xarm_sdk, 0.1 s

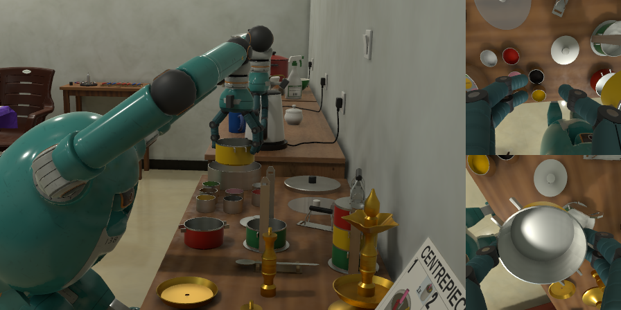R 443 42 240, 0 1 -100, 97 -23 0, 93, tips 0 -58 145, 12 53 147, -12 53 146. L 470 207 267, 0 0 -100, 0 -100 0, 37, tips 0 28 145, 12 -27 146, -12 -27 146. Base. Camera 748 -1404 557, -21 95 -23, 98 21 1
right.set_servo_cartesian([442.9, 41.9, 240.4, -179.7, -0.4, 76.7])
right.set_gripper_position(629)
right.move_thumb(0.0, -57.6, 145.4)
right.move_index(11.5, 52.9, 146.5)
right.move_middle(-11.5, 52.9, 146.5)
left.set_servo_cartesian([470.0, 206.9, 267.3, 180.0, 0.0, 0.0])
left.set_gripper_position(253)
left.move_thumb(0.0, 27.8, 145.5)
left.move_index(11.5, -26.8, 146.3)
left.move_middle(-11.5, -26.8, 146.3)
base.move(0.0, 0.0, 0.0)

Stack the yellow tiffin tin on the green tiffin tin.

right.set_servo_cartesian([484.5, 17.7, 255.7, -180.1, 0.0, 62.9])
right.set_gripper_position(528)
right.move_thumb(0.0, -45.4, 145.7)
right.move_index(11.5, 44.2, 146.7)
right.move_middle(-11.5, 44.2, 146.7)
left.set_servo_cartesian([470.0, 206.9, 267.4, 180.0, 0.0, 0.0])
left.set_gripper_position(256)
left.move_thumb(0.0, 28.1, 145.5)
left.move_index(11.5, -27.2, 146.4)
left.move_middle(-11.5, -27.2, 146.4)
base.move(-0.2, 0.0, 0.0)
